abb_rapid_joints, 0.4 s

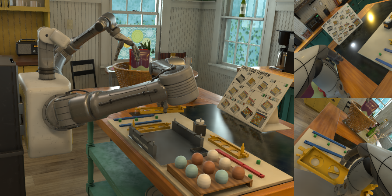R joints 100 68 -77 124 108 -49 3, 543 -73 141, 1 0 -100, 28 96 0, 50, tips 13 18 134, 26 84 135, 7 84 135, -11 47 60. L joints 68 88 -22 117 100 -90 31, 543 360 296, 0 0 -100, -94 34 0, 104, tips 9 10 133, 25 -112 135, 6 -113 135, -11 -113 131. Torso joints 570. Base. Camera -146 -1255 561, 44 86 -27, 89 -44 4
T_ROB_R: MoveAbsJ [99.5,67.9,-76.9,124.1,108.1,-49.5,3.5], vmax, fine, tool0;
T_ROB_R: g_MoveTo 50.1;
T_ROB_R: Set_thumb [13.2,17.7,133.9];
T_ROB_R: Set_index [26.3,83.8,135.4];
T_ROB_R: Set_middle [7.2,84.2,135.0];
T_ROB_R: Set_ring [-11.0,46.9,60.4];
T_ROB_L: MoveAbsJ [68.5,88.2,-21.9,116.7,100.0,-90.2,31.4], vmax, fine, tool0;
T_ROB_L: g_MoveTo 103.7;
T_ROB_L: Set_thumb [8.8,10.0,133.1];
T_ROB_L: Set_index [24.9,-112.4,134.9];
T_ROB_L: Set_middle [6.5,-112.6,135.3];
T_ROB_L: Set_ring [-11.3,-113.2,131.3];
Set_torso [569.6];
Set_base [0.0,0.0,0.0];

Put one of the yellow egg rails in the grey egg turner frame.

T_ROB_R: MoveAbsJ [95.2,69.3,-72.8,123.5,119.8,-53.5,-17.5], vmax, fine, tool0;
T_ROB_R: g_MoveTo 35.4;
T_ROB_R: Set_thumb [15.2,46.7,127.0];
T_ROB_R: Set_index [24.8,68.9,133.1];
T_ROB_R: Set_middle [6.5,69.4,131.0];
T_ROB_R: Set_ring [-11.0,47.0,60.4];
T_ROB_L: MoveAbsJ [68.5,88.2,-21.9,116.7,99.9,-90.2,31.4], vmax, fine, tool0;
